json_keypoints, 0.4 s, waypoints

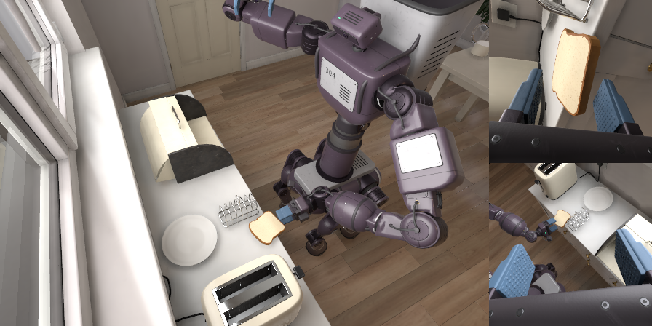R 439 -162 614, 48 68 -55, 82 -58 0, 94. L 517 236 21, 97 -7 -24, -25 -12 -96, 60. Camera 853 660 951, -27 -60 -76, -90 43 -2
{"right": {"points": [380.9, -243.5, 680.2, 392.4, -128.9, 614.1, 485.3, -194.9, 614.1]}, "left": {"points": [400.4, 245.0, 50.1, 506.7, 231.3, -17.1, 526.4, 241.2, 60.0]}}

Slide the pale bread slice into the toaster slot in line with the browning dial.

{"right": {"points": [381.1, -243.7, 680.1, 392.6, -129.0, 614.0, 485.6, -195.1, 613.9]}, "left": {"points": [402.3, 246.4, 36.6, 511.1, 231.2, -26.2, 527.3, 235.2, 52.1]}}
